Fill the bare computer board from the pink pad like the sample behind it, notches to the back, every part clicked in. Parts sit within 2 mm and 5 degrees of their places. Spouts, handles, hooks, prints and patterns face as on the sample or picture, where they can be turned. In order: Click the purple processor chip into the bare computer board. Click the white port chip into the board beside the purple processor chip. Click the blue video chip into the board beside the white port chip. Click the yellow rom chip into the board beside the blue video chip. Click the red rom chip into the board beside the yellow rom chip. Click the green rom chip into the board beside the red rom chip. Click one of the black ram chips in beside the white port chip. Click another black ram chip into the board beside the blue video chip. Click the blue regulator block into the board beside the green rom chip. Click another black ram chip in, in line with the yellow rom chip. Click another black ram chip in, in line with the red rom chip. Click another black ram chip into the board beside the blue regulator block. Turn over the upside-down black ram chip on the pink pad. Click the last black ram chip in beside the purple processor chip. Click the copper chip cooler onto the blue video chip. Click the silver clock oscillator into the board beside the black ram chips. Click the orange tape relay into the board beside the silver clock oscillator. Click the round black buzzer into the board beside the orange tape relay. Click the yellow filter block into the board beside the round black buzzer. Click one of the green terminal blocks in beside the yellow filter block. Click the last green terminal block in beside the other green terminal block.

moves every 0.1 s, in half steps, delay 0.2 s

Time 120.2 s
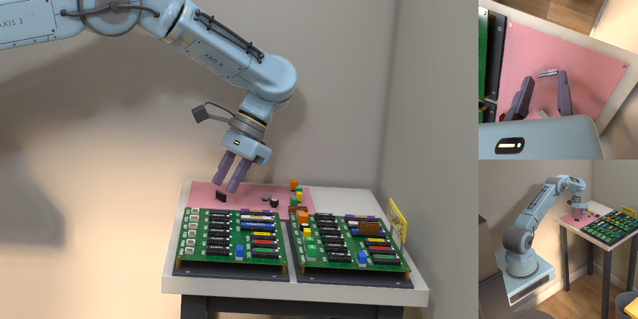C514 R498593591458588477451499587038e450516574

R500514500
hold
R500502500500500500462
hold
hold
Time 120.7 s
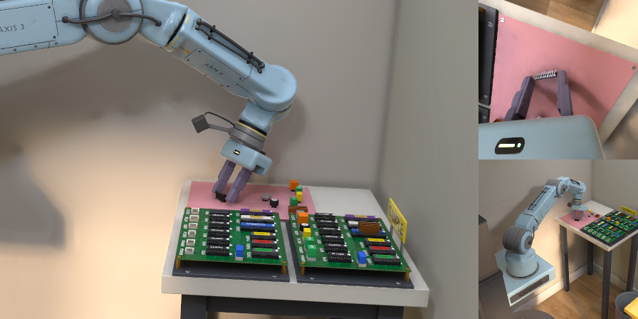C514 R498596591458588477451499587038e451519574

hold
hold
hold
hold
hold
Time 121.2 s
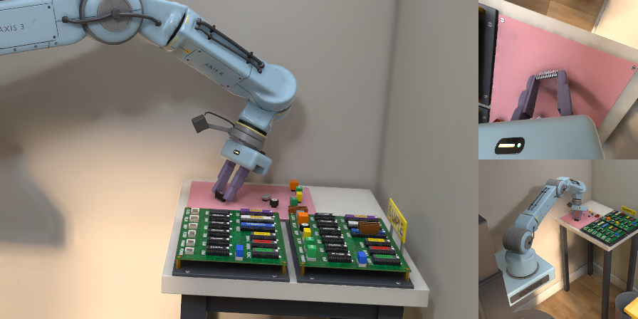C514 R498596591458588477451499587030e451519574

R500496500
R500494500
R500492500
R499492498502500496500
R499492498505500489500
R499492498509502482500
R496494498513502474500
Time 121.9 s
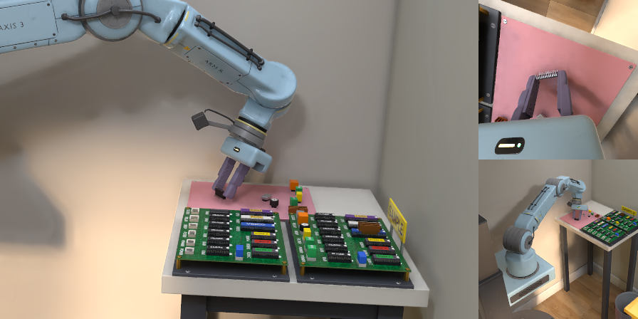C514 R498595590460589478450499587030e450514573

R493494497519502467500
R494494499521502464500
R496494498521502461500
R496496498520504459500
R493496497520504459500
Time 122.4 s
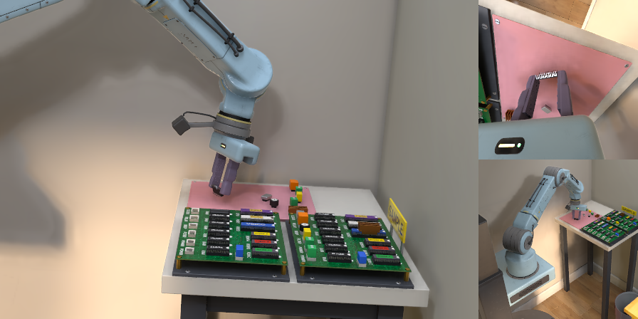C514 R496593590486599493452499588030e443492566

R493496497520502459500
R495498496520502459500
R495500496520502459500
R494498499520502459500
R494498499520502459500
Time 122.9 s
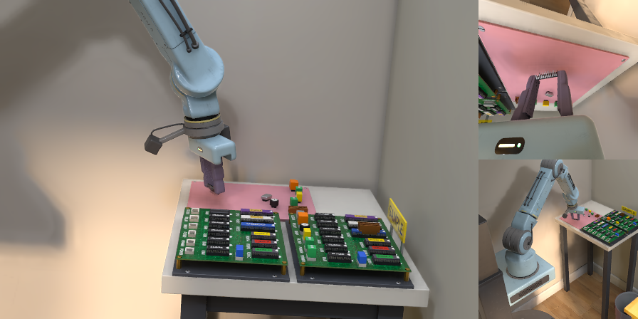C514 R495593589523596513454499589030e437479560

R493498497520502459500
R495498496520502459500
R496500498519502460500
R494502499517502461500e517524503
R494500499517502461500
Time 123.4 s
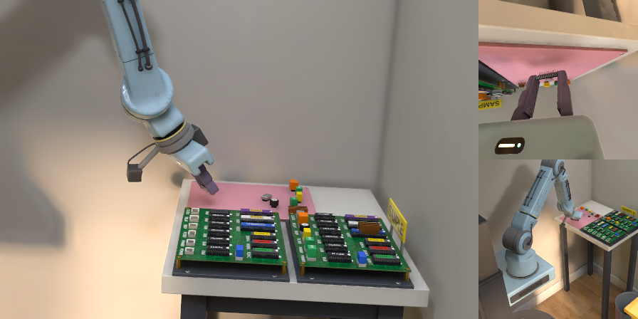C514 R493593588557577529456498590030e437479557

R494500499517500464500
R495502496512500472500
R494504499508502480500
R497506499505502489500
R500508500502500496500
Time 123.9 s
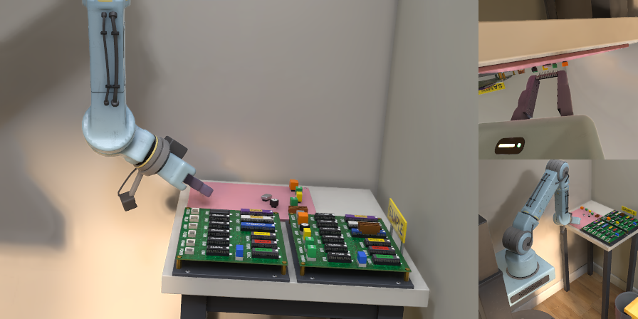C514 R491593587577552537457499590030e443487556

R500508500
R500508500
hold
hold
hold
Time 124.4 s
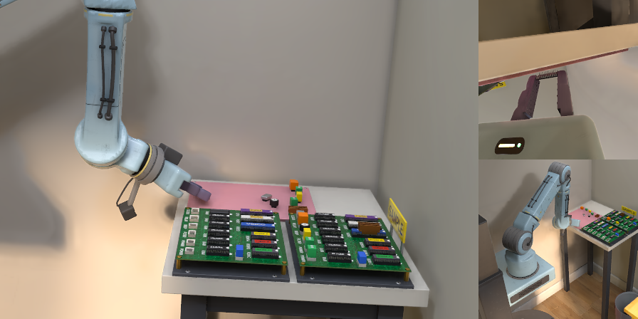C514 R491595587579549537458499591030e445490556

R499504503
R501506504
hold
R502502499502500499510
R502502499502500499508
hold
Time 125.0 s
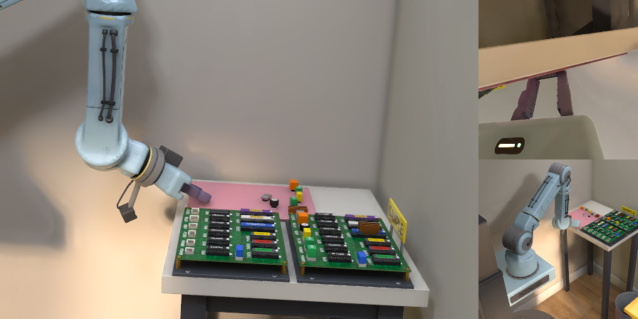C514 R491596587579549537458499591030e446491556

hold
hold
R498498501
R498496504
R498496504
hold
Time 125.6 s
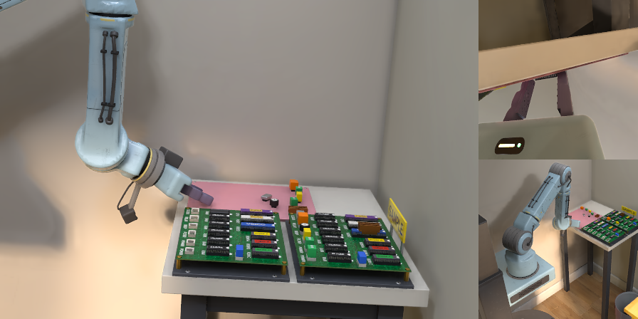C514 R491596587579548538458499591038e445491556

hold
R500494500
R500486500498500501500
R500482500496500508500
R500482500493500515500
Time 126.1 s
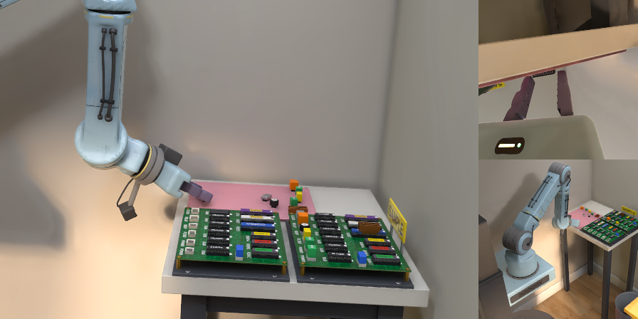C514 R491594588579549537458499591038e444489556

R500486500490500521500
R500494500488500528500
R499498498486500532500
R499498498484500533500
R499498498484500533500
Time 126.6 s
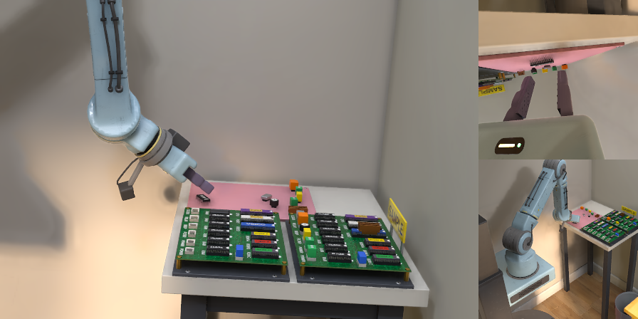C514 R491592588566568532458499591038e437479558

R499498498486500532500
R499500498486500532500
R500500500485500535500
R498502501487500534500
R497502499486500532500
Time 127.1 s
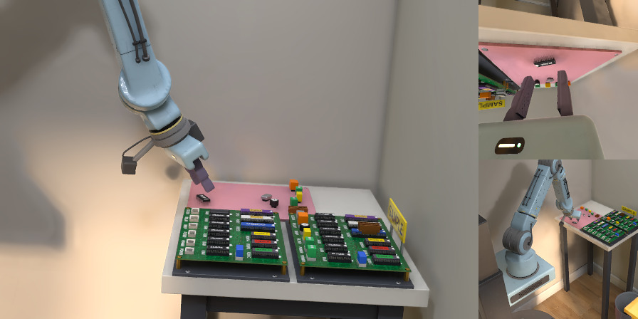C514 R490591588542588521458499591038e433475559

R497502499484500533500
R500502500484500533500
R499504498486500532500
R497504499487500531500
R499502498488500525500
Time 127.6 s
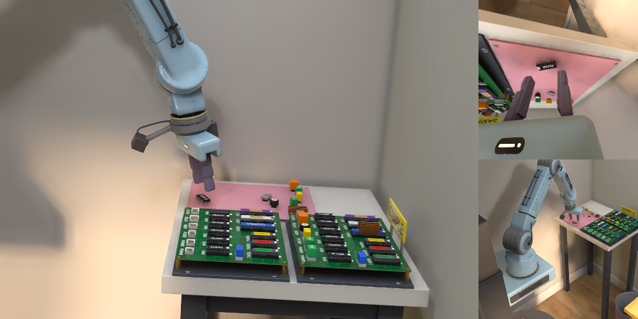C514 R490592588514599507458499591038e435479563

R499504498491500518500
R500502500495500511500
hold
hold
hold
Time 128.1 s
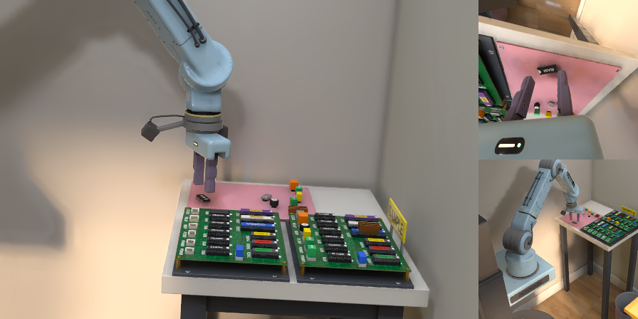C514 R490592588499600500458499591038e438483565

R500512500
R502524499
R502526499
R500516500
R500508500
R500502500500500500462
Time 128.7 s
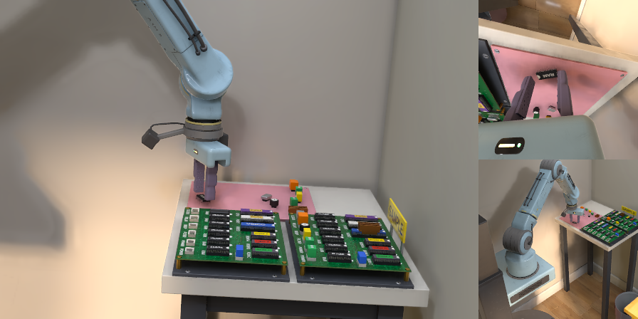C514 R490596587499600500458499591038e439486565

hold
hold
hold
hold
hold
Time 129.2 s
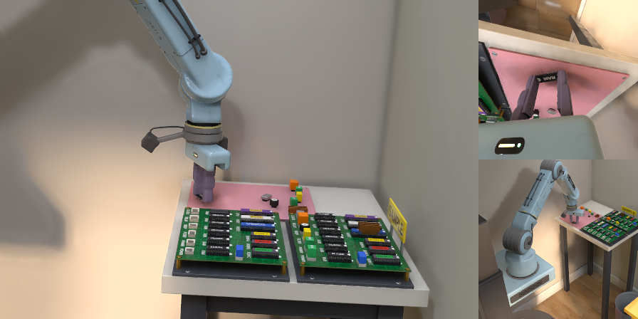C514 R490597587499600500458499591030e440486565

hold
hold
R500486500
R501468497500496500500
R502450479500476500500
R505444455500454500500
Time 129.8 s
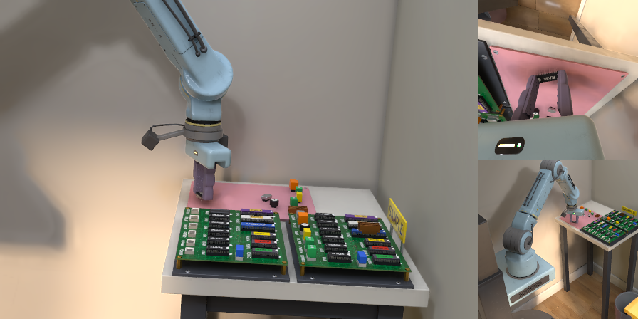C514 R490593587499600500457499590030e438484565

R511452429500430500500
R513470413500412500500
R514490405500404500500
R515500406500406500500
R513518420500422500500
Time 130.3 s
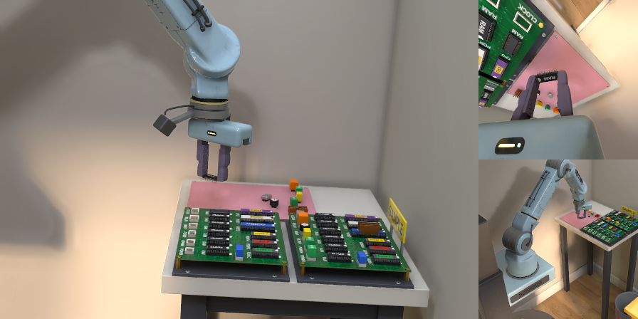C514 R493583568499600500410499543030e438477545

R509528443500446500500
R505532472500472500500
R502528492500490500500
R499516498
R500506500
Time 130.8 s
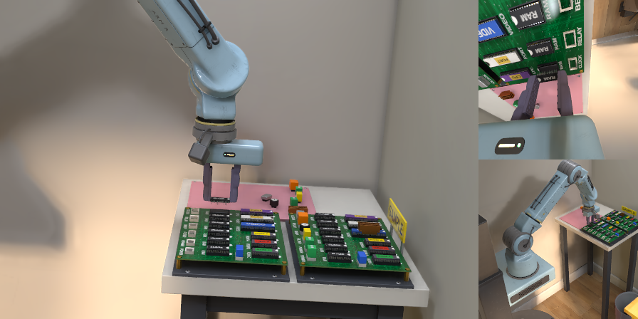C514 R496590555499600500400499500030e442482533

hold
hold
R501504502
R501508502
R501512502
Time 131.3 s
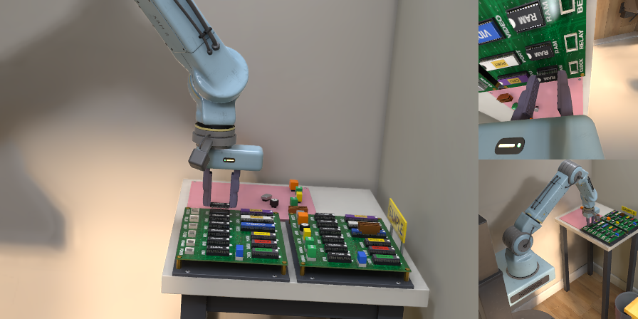C514 R496591555499600500400499501030e443483533

R500514500
R500518500
R500526500
hold
R500526500
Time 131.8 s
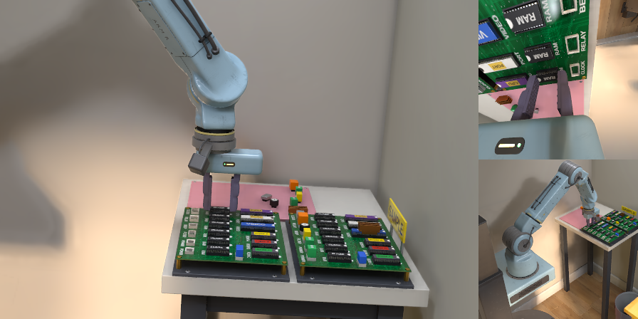C514 R496592555500600500400500501030e443483533

hold
hold
R500514500
R500504500
R500500500
R500500500501500502510
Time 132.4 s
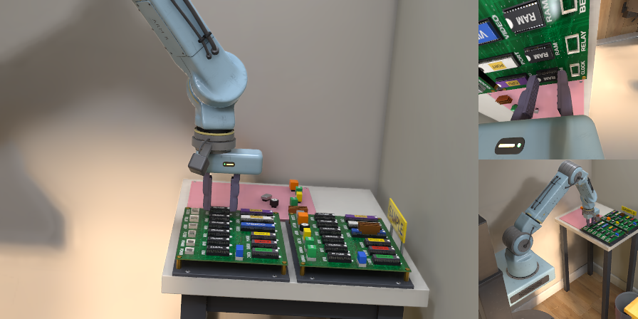C514 R496592555499600500400499501030e443483533

R500500500500500500505
hold
hold
hold
hold
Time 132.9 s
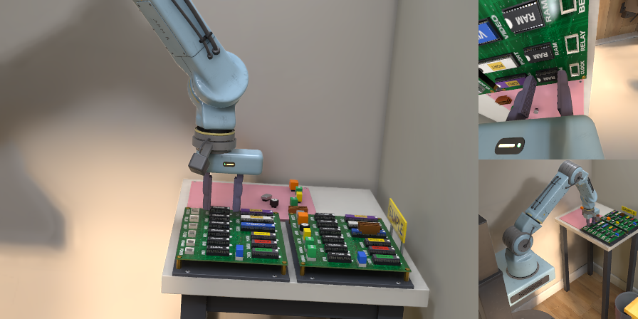C514 R496592555499600500400499501035e443483533

R500494500
R500488500
R500486500
R503490501500500500465
R514496500
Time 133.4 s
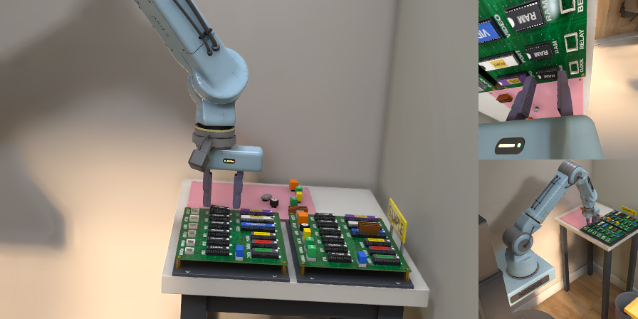C514 R496590555499600500400499501035e442482533

R526500499
R520504501
hold
R500502500
hold
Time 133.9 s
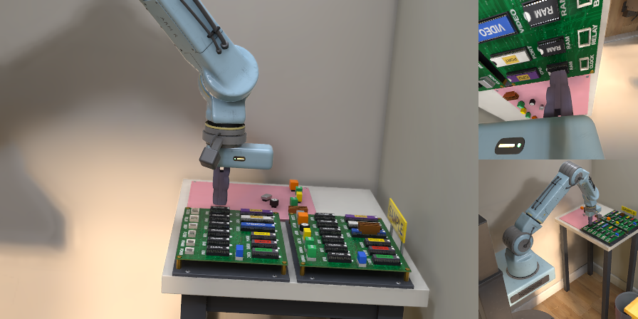C514 R500590555499600500400499501000e444484533

hold
hold
R500508500
R500516500
R500522500
R500526500
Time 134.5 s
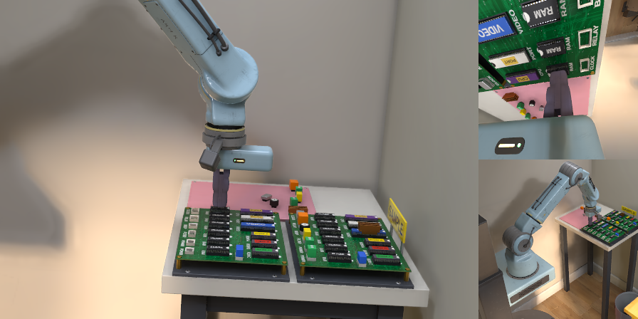C514 R500591555499600500400499501000e444485533

R500538500
R500548500
hold
R500548500
hold
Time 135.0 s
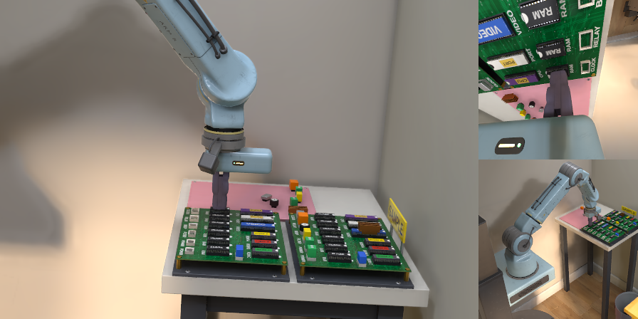C514 R500592555500600500400500501000e445486533

hold
R500524500
R500500500501498502510
R500482500
R505466504500504500515
R525460515500524500500
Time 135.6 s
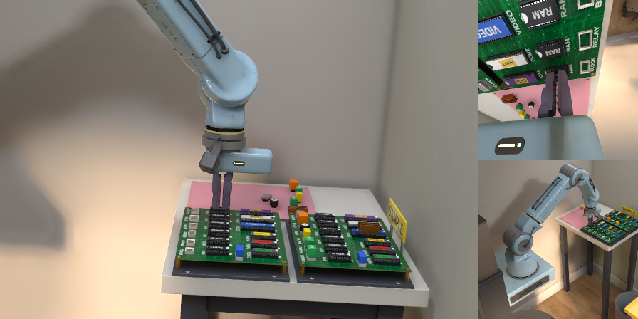C514 R500590555499600500400499500016e444485533

R546466524502546499500
R559478532502572499500
R561490535502588499500
R564498536503596498500
R563502534503598498503
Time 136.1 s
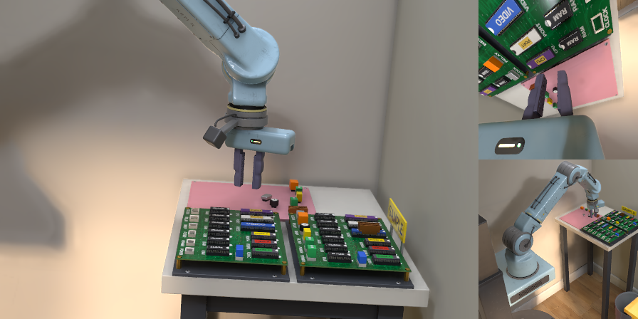C514 R513583563500600502418499557018e446488541

R563508534502600499500
R563514534501596497500
R556524532501578497500
R548532527501560497500
R529536517499534498500
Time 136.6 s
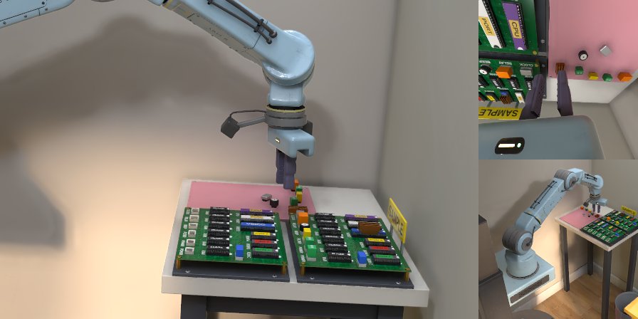C514 R529587573503600501488499599021e452505555

R511530505
R502518499
hold
hold
hold
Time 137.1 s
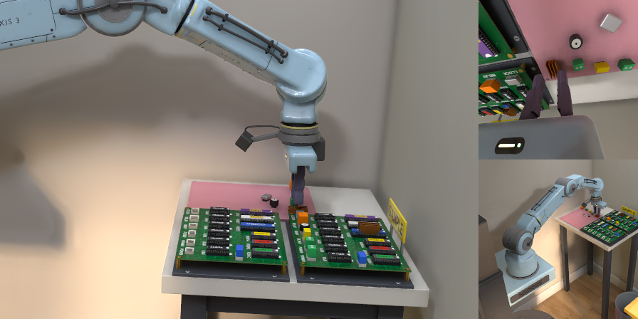C514 R532592574504600500498500600021e455514558

R503504501
R506510501
R504516499
R503516501
R500514500
R500512500
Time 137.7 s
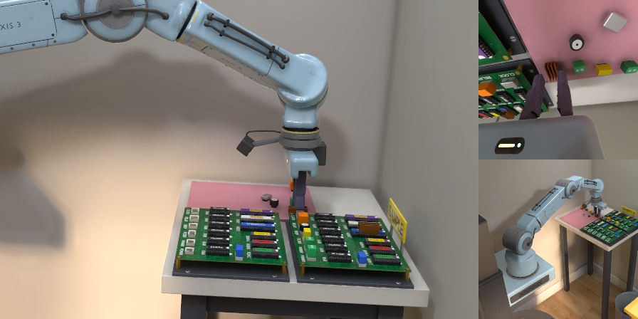C514 R533594574504600500498500600021e455517558

R500506500
R500502500500500500479
hold
hold
hold
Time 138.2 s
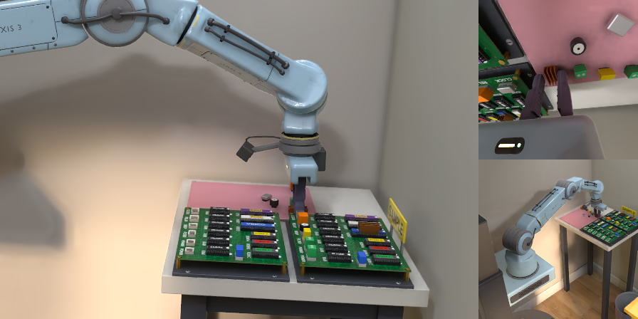C514 R532596574504600500498500600015e456518558

hold
hold
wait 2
R500484500
R498468497
R486452476
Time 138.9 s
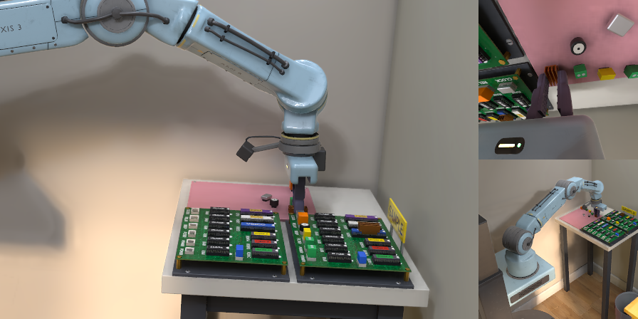C514 R532596574504600500498500600014e455517558

R473446451500502500500
R459452424
R447470406500502500500
R443486401501502502500
R448498407501502502500
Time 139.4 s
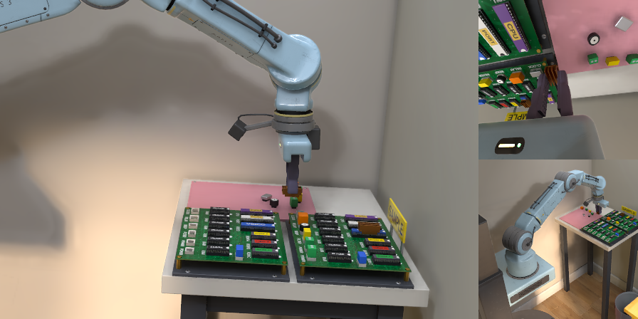C514 R526584561504600501499499600014e450496549

R459510424500502500500
R469520441
R484526470
R494526492
R498516501
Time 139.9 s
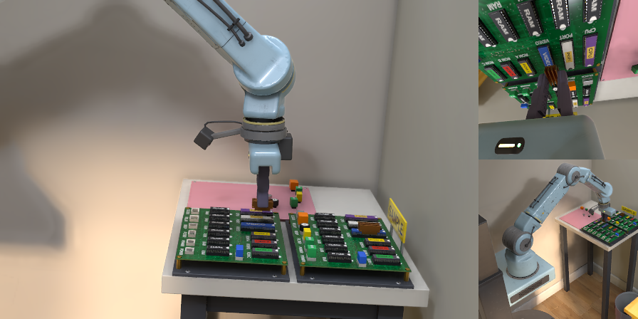C514 R515586540504600501500499600014e446488538

hold
hold
R503504501
R503510501
R501514502
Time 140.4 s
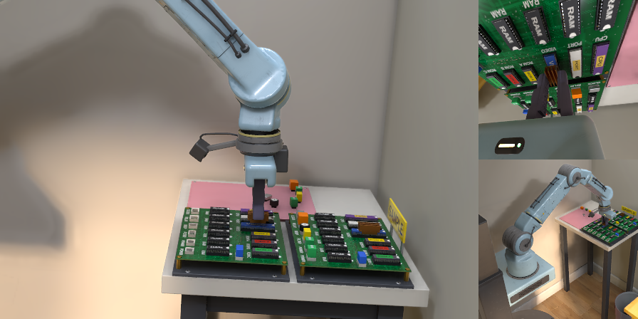C514 R515589540504600501500499600014e447489538

R500514500
R500514500
R500522500
R500528500
R500532500
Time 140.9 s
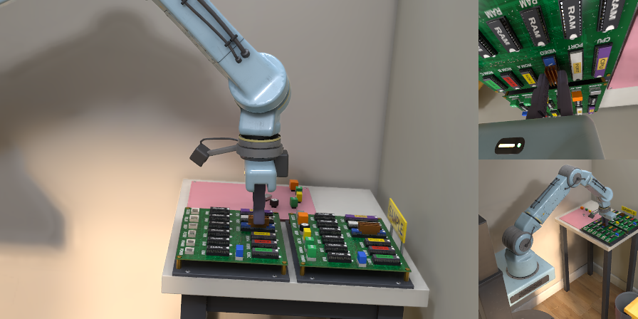C514 R515590540505600500500500600014e448491538

R500534500
hold
hold
hold
R500516500
R500506500
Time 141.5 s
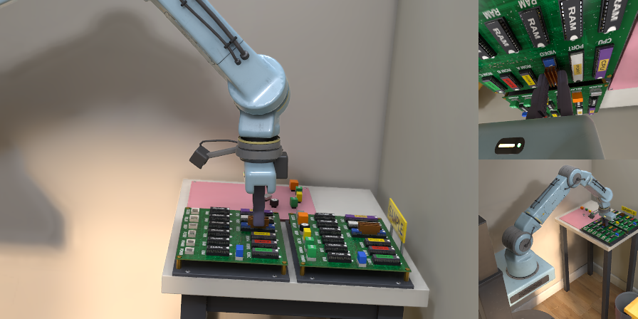C514 R515591540505600500500500600014e448491539

R498502501
R500502500501500502510
R500502500501500502504
R500502500
hold
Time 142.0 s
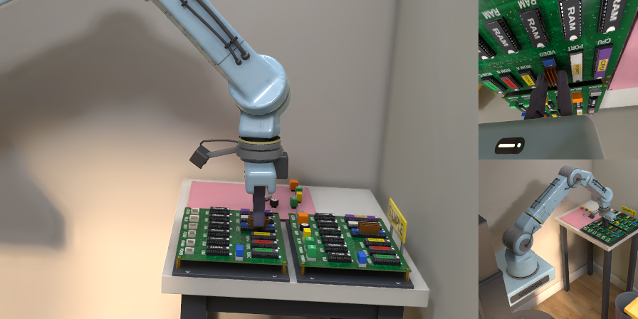C514 R515591540504600501500499600019e448491538

hold
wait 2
R500484500
R501468504500502500500
R504460531500506500500
R510466564498510501500
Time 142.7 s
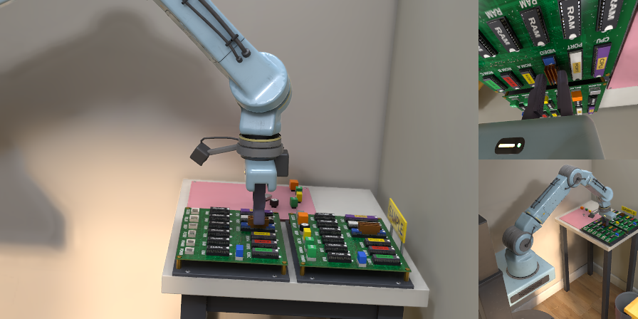C514 R515587541504600501501499600019e447489538

R515478592499520503500
R516490611499532503507
R517500620499536503500
R517506622501536504500
R517512612502536503500
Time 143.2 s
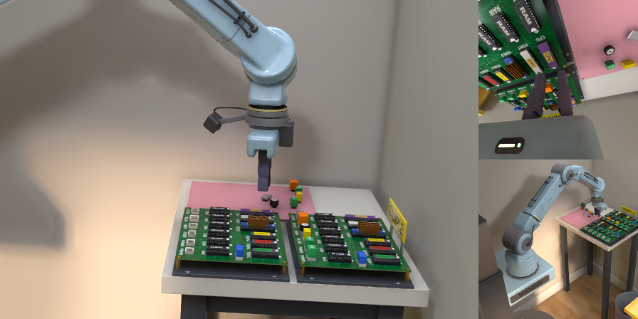C514 R518583570502600500526500596026e446492556

R516518603502536503500
R513524589501530502500
R509532559501520502500
R507532534501512502500
R502528510
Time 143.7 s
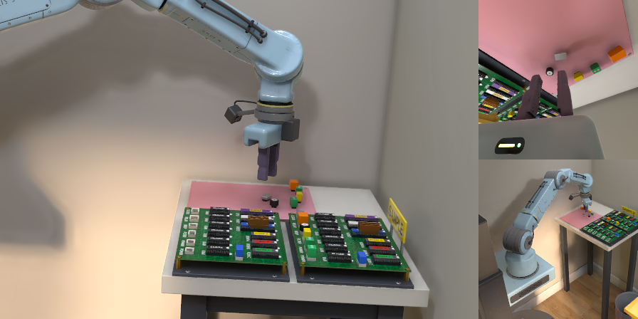C514 R521589593499600500551500586026e448507571

R500516500
hold
hold
hold
R500512500
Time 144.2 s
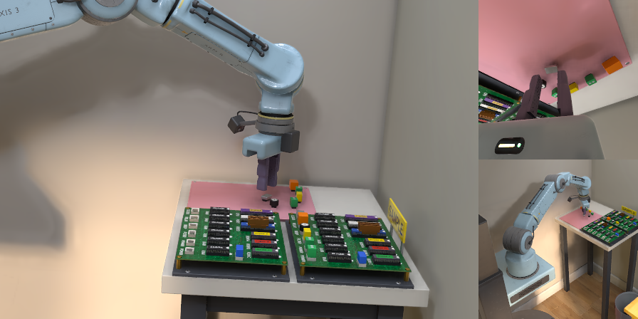C514 R521592593498600500552500586026e449511572

R500524500
R502524499502502499500
R502514499
R500506500500500500500
R499504503500500500474
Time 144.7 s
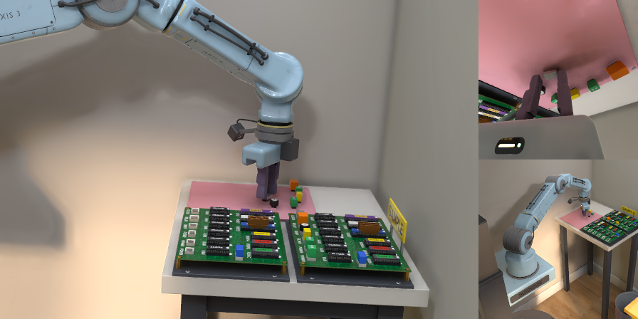C514 R521596593499600501552499585026e450513572

hold
hold
hold
hold
hold
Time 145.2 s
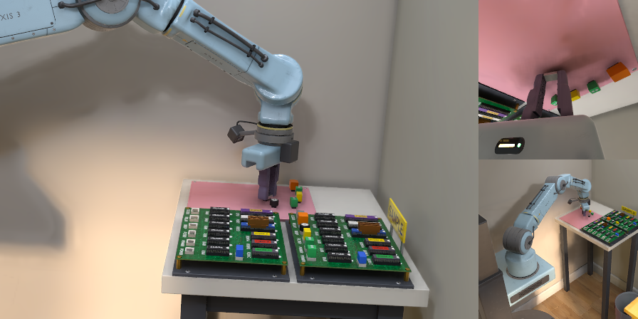C514 R521596593499600501552499585019e450513572

R500486500
R498470497500498500500
R483454483500492500500
R467446462498484501500
R448454443498476501500
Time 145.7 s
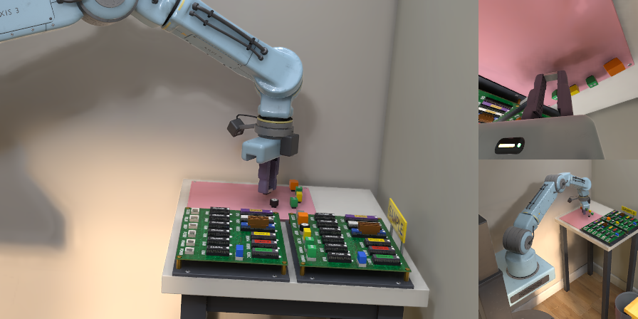C514 R519589590499600501549499587019e448507571

R435470431500470500500
R428484424500466500500
R424490419500462500500
R425498420498462501500
R428506424498464501500
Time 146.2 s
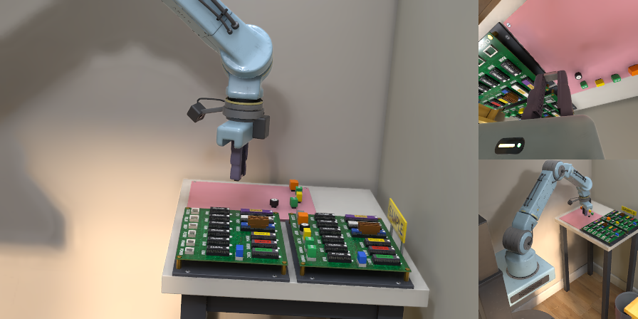C514 R503583572500600501523499597019e440483559

R442518441500472500500
R460526457500482500500
R480528478498490501500
R492528491
R499518498500500500500
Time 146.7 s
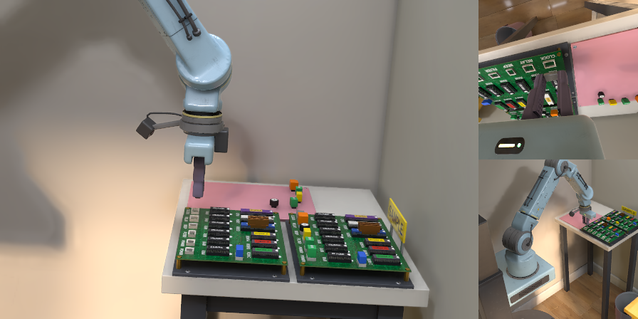C514 R490589558499600500500500600019e437476549

hold
hold
hold
R501504502
R502508503
R502512503
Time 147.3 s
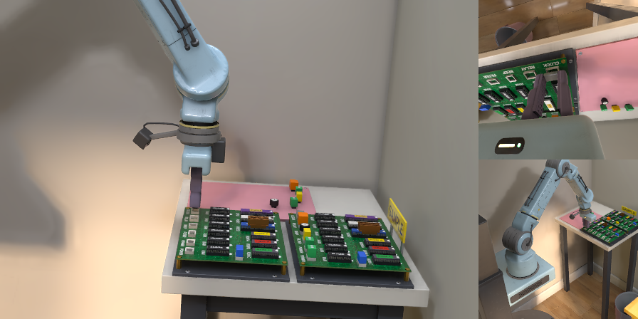C514 R490590558499600500500500600019e438478549

R500514500
R500516500
R500520500
R501522502
hold
